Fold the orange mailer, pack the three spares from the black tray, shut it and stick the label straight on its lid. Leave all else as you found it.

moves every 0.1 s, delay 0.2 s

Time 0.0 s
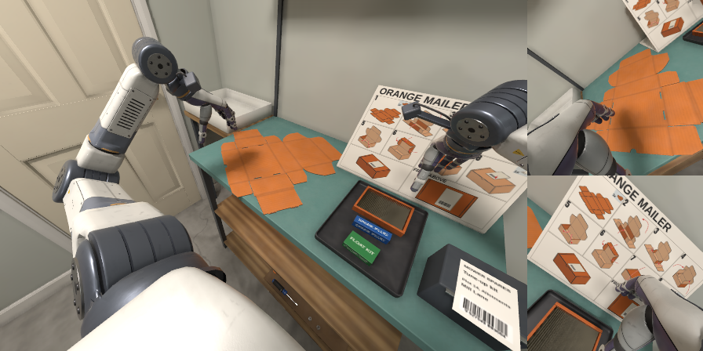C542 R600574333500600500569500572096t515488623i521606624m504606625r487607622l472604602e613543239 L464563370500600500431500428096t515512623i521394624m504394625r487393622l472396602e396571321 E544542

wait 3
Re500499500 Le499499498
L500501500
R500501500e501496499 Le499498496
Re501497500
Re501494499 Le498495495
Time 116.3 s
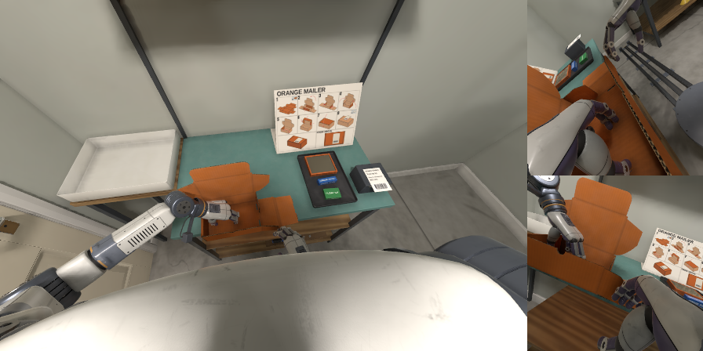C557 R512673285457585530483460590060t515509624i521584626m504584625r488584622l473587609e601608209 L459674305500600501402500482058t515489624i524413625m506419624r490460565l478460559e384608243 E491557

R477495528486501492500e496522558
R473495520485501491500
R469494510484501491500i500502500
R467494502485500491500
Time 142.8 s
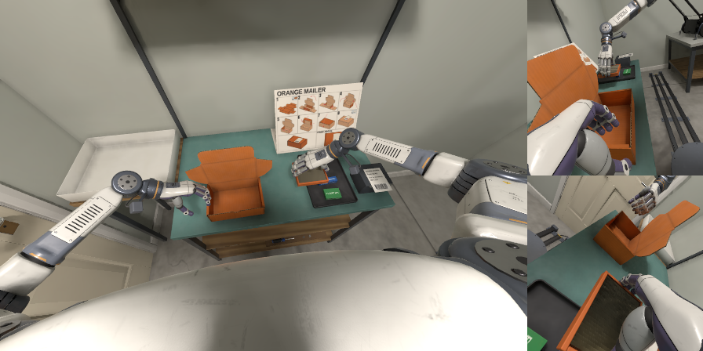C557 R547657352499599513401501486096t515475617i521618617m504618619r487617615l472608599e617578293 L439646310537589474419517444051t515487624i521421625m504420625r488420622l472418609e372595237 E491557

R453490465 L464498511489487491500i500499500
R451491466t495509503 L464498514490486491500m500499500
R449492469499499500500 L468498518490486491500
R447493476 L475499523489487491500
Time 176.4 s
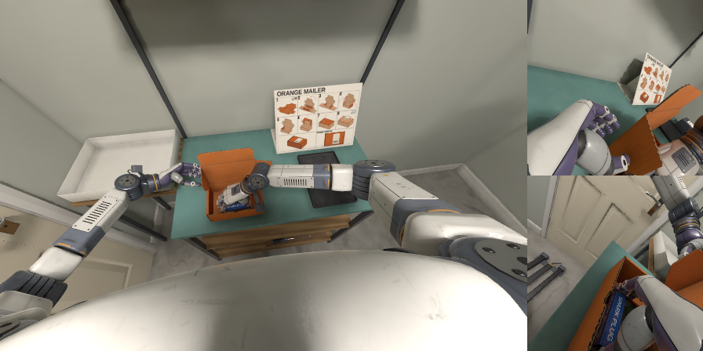C557 R470669320497600500401497484096t515489623i521605624m504606625r487606621l472604603e571599311 L437643339592537488490492401041t515481625i521425625m504425625r488424621l472423609e380604242 E491557

R503488500 L470515460507507515500t501489497i500505499m500502499r500506500l501506500
R501481500t500499500m500494500 L473514458508507515500t500497500i500503500m500503500r500504500l501503500
R500472499t500498500m499503499e503486509 L489509456507507516500t501489497i499506498m500503499r500503500
R500467500t500498500m499506499 L508502458507508516500t502481493i499512496m500507498l500501500
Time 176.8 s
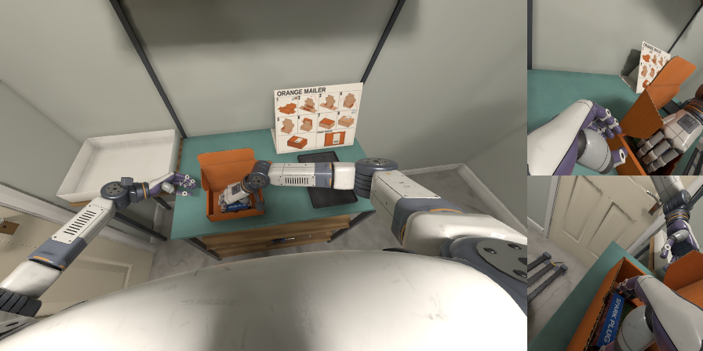C557 R471666319499600500401499484092t515492623i521604624m505594627r487606621l472604603e572598311 L428648326584552484484496401019t515469624i521435625m504434625r488435621l472433609e376600234 E491557

R500463500m499508499 L530493466507508516500t500502500i500499500m500499500
R503465500499501500500t500509501i500493501m500494499r500494500l500496502 L544488476507508516500t500499500i500500501m500501500
R516477500495505502500t500516501i500485501m500490499r500488500l500491505 L551484482507508515500t500495499i500503500m500502500
R529491500490510504500i500486501m500489500r500488500l500493503 L551483484507508514500
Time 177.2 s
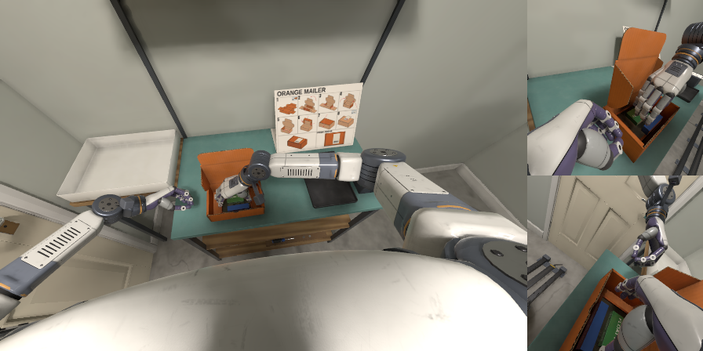C557 R471653319499600500401499484096t515490623i521604624m504600626r487606621l472604603e574593314 L432649311568571483474501404005t516460621i521441624m504438624r488437621l473435609e369590224 E491557

R538499499487513505500t500511500i500488500m500488500r500488500l500497502 L551483484507507514500t499510503i500496501m500499501
R539500498486514506500t500511500i500489500m500490500r500488500l500492503 L551484486507507515500
R539500498486514506500t500506500i500491500m500495500r500488500l500487503 L548491497507507515500
R539500500486514506500t500505500i500496500m500497500r500495500l500489502 L544499511507507515500
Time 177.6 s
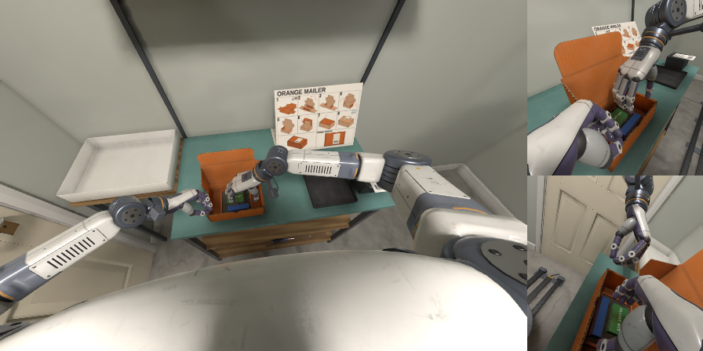C557 R482648318493599487400493498063t515507624i521586626m504584626r487590621l472596606e586591311 L452642304550585484463504407005t516461622i521441624m504439624r488437621l472435609e366586227 E491557

R539500504486514506500t500501500r500496500l500493500e537493476 L531509528507506516500t500501500
R539501508486514506500t501508499i500497499m500496499e534492476 L517518541508507516500
R539501512486514507500t500501500i500498500m500499500e530493476 L506524548508507516500
R537500516486514507500i500499500 L502527547507507516500
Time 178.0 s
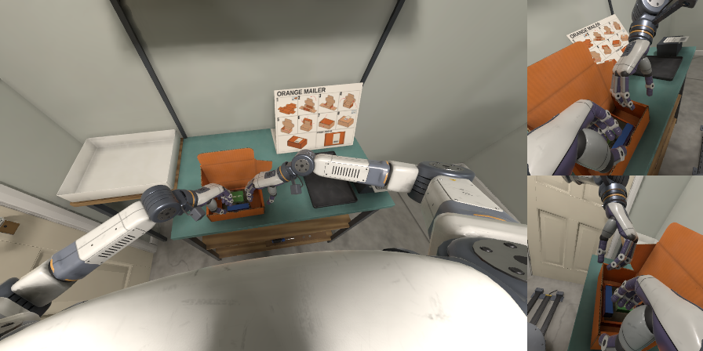C557 R497648318480594471403486520052t515513624i521580626m504579626r487581621l472582609e602589301 L467643311529595489454504411016t515469624i521438625m504438625r488437621l473435609e377601238 E491557

R535500520486514506500i500501500 L501534536507507516500
R533500523486514506500t500499500m500501500 L501541523507507515500
R531501525486514506500 L501536510506505511500
R530500526486514506500 L501523503
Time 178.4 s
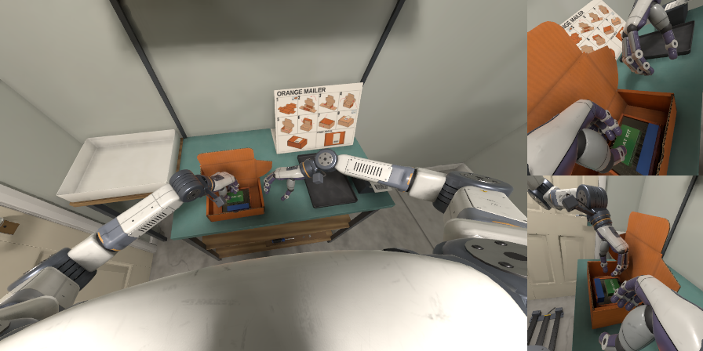C557 R511647325465584459411483542049t515514624i521579625m504579626r487580621l472582609e613587292 L467656327507600496444501417016t515469624i521438625m504438625r488437621l472435609e388608253 E491557

R525500529486514506500 L500515500501501501500
R518499533486514506500 L499512500
R507498537486514506500 L499509499
R498498537487514506500e486508512
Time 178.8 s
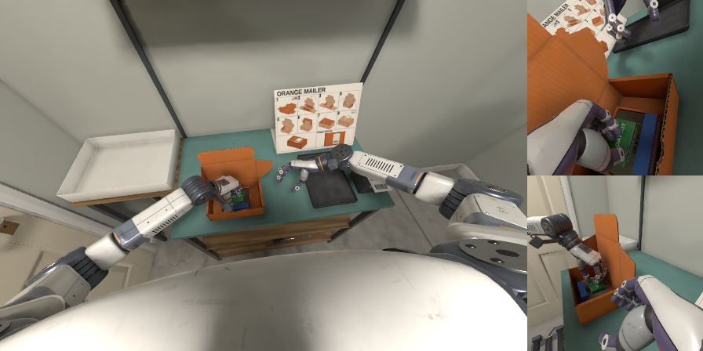C557 R522647336449572452422486561050t515514624i521579625m504579625r487580621l472582609e615588287 L467665330500600500441500419016t515469624i521438625m504438625r488437621l473435609e392611254 E491557

R489499536486514506500e483508514 Li501500500
R485498536486515506500e482508514
R482498534486514506500e481509513
R482497533487514506500e480508513 Li500500501
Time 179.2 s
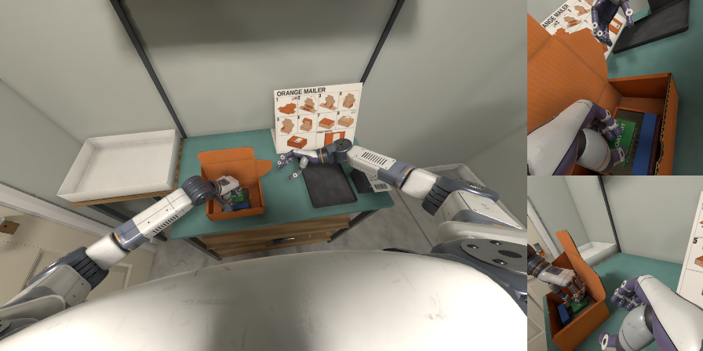C557 R520645350434557451437494577050t515514624i521579625m504579625r487580621l472582609e610592292 L467665330500600500441500419016t515469624i521438625m504438625r488437621l473435609e392611254 E491557

R482498533487514506500e480508512 Lt500501501i500499501
R482498533487515506500e480508511 Lt500497500i500501500m500501500
R487499523490510504500e485507507 Lt501493498i500502499
R494500511 Lt500495499
